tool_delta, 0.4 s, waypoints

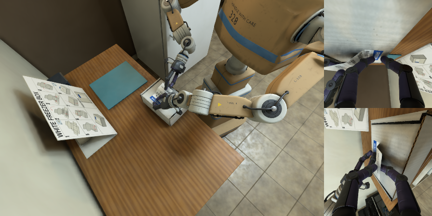R -24 635 440, -49 49 -72, 36 86 35, 1, tips 0 -9 146, 0 8 146. L -81 656 374, -59 70 41, -58 -1 -82, 13, tips 0 14 146, 0 -15 147. Base. Camera 1574, -7 89 45, 100 8 0

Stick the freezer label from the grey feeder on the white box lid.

R500499502500500499522t500492500i500515500 L503492497502501501501t500502501i500501499 B500500500
